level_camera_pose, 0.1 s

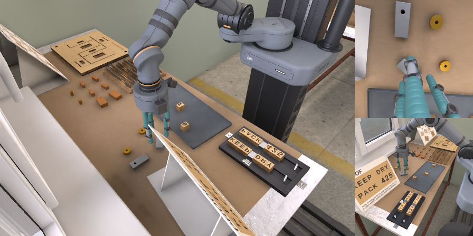R -90 627 591, 0 100 0, -100 0 1, 51. Base. Camera 1474, -2 69 73, 100 3 0
R478657398500600500400500501051 B500500500

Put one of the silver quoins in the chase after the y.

R478658397500600500400500500051
